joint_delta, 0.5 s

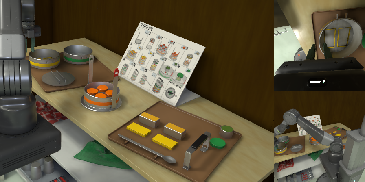R joints -62 61 52 0 67 -15, 429 556 853, 0 0 -100, 98 -22 0, 25. Torso joints 434. Base. Camera -431 -1011 1552, 65 60 -46, 71 -69 10

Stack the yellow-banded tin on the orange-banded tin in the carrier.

R500540511500449501500 B500500500
